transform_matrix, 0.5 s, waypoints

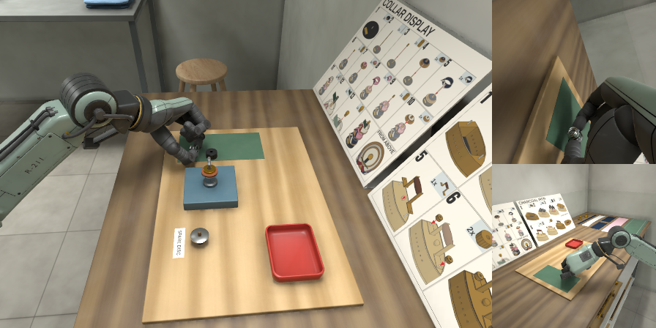R 773 234 23, 58 -26 -78, 47 88 6, 6, tips 22 37 128, 24 73 131, 8 52 81, -13 49 73. Camera 685 -341 480, 24 72 -65, 96 -30 3
matrix: -0.665 0.474 0.577 0.773 0.404 0.878 -0.256 0.234 -0.628 0.062 -0.776 0.023; gripper: 0.006; thumb: 0.022 0.037 0.128; index: 0.024 0.073 0.131; middle: 0.008 0.052 0.081; ring: -0.013 0.049 0.073

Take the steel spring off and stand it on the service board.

matrix: -0.752 0.569 0.334 0.771 0.571 0.815 -0.104 0.248 -0.331 0.112 -0.937 0.020; gripper: 0.004; thumb: 0.022 0.039 0.128; index: 0.024 0.071 0.129
